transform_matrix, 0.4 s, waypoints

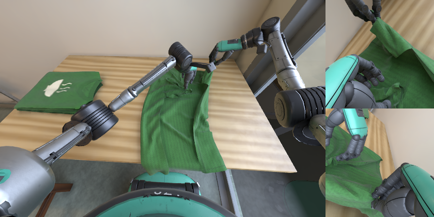R 676 -230 914, 12 21 -97, 26 94 24, 0, tips 15 38 125, 22 51 126, 4 49 126, -12 47 122, -28 49 110. L 575 -101 864, -2 -3 -100, -88 47 1, 35, tips 15 -22 124, 21 -72 125, 4 -72 125, -13 -73 122, -28 -74 109. Base. Head 3 46. Camera 149 4 1248, 57 4 -82, 5 -100 -1
right matrix: -0.957 0.263 0.124 0.676 0.285 0.935 0.210 -0.230 -0.061 0.237 -0.970 0.914; gripper: 0.000; thumb: 0.015 0.038 0.125; index: 0.022 0.051 0.126; middle: 0.004 0.049 0.126; ring: -0.012 0.047 0.122; little: -0.028 0.049 0.110
left matrix: -0.466 -0.884 -0.022 0.575 -0.884 0.467 -0.028 -0.101 0.035 0.006 -0.999 0.864; gripper: 0.035; thumb: 0.015 -0.022 0.124; index: 0.021 -0.072 0.125; middle: 0.004 -0.072 0.125; ring: -0.013 -0.073 0.122; little: -0.028 -0.074 0.109
base: 0.000 0.000 0.000
head: 0.051 0.798

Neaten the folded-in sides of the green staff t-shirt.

right matrix: -0.957 0.263 0.124 0.676 0.285 0.935 0.211 -0.230 -0.061 0.237 -0.970 0.914; thumb: 0.021 0.083 0.099; index: 0.018 0.024 0.112; middle: 0.005 0.036 0.118; little: -0.028 0.050 0.109
left matrix: -0.330 -0.944 -0.014 0.574 -0.943 0.331 -0.029 -0.120 0.032 0.004 -0.999 0.840; gripper: 0.036; thumb: 0.015 -0.021 0.124; little: -0.028 -0.075 0.109
